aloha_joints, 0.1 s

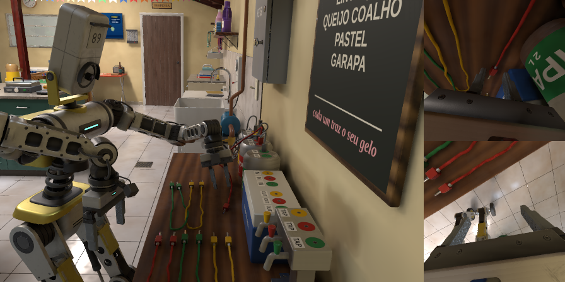R joints -29 121 24 126 108 -68 46, 344 -290 102, 0 0 -100, 0 -100 0, 110. L joints 60 36 -51 96 65 -86 147, 533 137 72, 30 -29 -91, 95 21 25, 36. Torso joints 408. Base. Camera 768 -912 553, -24 93 -28, 97 26 2
[1.044, 0.630, -0.890, 1.673, 1.140, -1.501, 2.562, 0.33, -0.508, 2.118, 0.420, 2.194, 1.886, -1.183, 0.811, 1.00, 0.408, 0.000, 0.000, 0.000]

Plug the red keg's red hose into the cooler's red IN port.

[1.035, 0.545, -0.867, 1.579, 1.179, -1.462, 2.568, 0.33, -0.508, 2.118, 0.420, 2.194, 1.887, -1.182, 0.811, 1.00, 0.408, 0.000, 0.000, 0.000]
